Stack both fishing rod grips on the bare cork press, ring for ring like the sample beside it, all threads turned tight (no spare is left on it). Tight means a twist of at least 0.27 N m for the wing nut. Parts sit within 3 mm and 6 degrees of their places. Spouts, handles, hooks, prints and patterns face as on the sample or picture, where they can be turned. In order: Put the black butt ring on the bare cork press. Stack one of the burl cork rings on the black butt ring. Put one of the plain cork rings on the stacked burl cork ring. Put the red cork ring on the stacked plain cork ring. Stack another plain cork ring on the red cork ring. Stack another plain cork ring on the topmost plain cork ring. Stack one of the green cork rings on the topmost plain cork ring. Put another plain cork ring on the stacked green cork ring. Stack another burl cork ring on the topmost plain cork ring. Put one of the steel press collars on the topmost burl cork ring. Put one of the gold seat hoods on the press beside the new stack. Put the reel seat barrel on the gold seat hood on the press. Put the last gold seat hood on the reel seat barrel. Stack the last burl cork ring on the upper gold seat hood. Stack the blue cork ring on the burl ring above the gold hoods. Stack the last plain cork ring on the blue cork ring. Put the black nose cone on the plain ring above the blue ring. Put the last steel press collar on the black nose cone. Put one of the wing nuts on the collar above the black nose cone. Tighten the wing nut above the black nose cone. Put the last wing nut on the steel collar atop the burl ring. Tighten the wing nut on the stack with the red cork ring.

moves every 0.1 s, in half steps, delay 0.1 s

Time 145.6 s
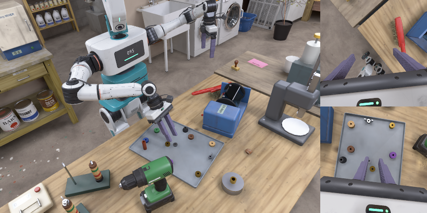C540 R499692417533591475441500419033e402621422 L557654554500600500522500402128e537618620

R503530501
hold
hold
hold
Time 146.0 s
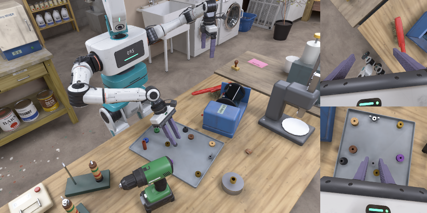C540 R501699418535591476443500418033e405625422 L557654554500600500522500402128e537618620

R499514498
R499526498
R498532501e504506501
R497528499
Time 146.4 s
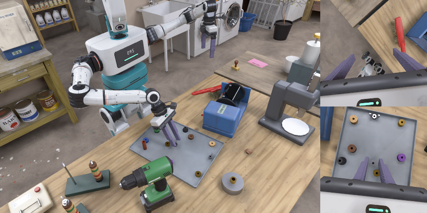C540 R501703418535591476443500418033e405626422 L557654554500600500522500402128e537618620

R500516500
hold
hold
R500500500500500500483
hold
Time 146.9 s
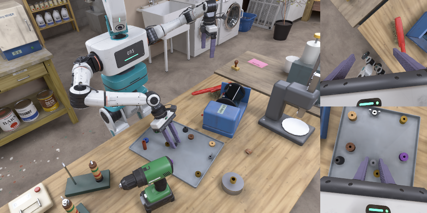C540 R501706418535591476443500418033e405627422 L557654554500600500522500402128e537618620

hold
hold
hold
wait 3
R499472498
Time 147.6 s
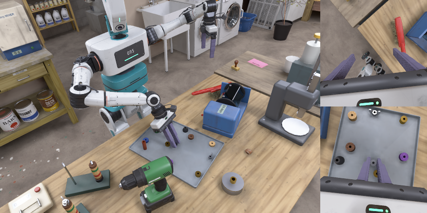C540 R501706418535591476443500418021e405627422 L557654554500600500522500402128e537618619

R492446496500502500500
R465436484501510502500
R436440472503516501500
R418448461503520501500
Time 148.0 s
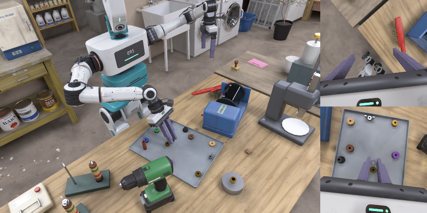C540 R494693414533591474438500422021e397622421 L557654554500600500522500402128e537618620

R411460457503522503500
R409464458501522504500e425484501
R409462458501522502500e426486505
R409462458501522502500e429492508
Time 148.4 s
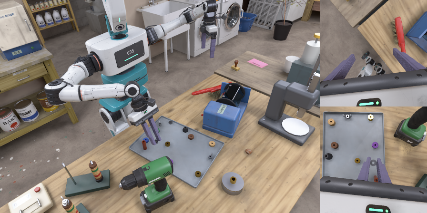C540 R474684405527591470426501433021e380619421 L557654554500600500522500402128e537618620

R409462458501522502500
R408464456501524502500
R409462458501524502500
R409462458499522503500
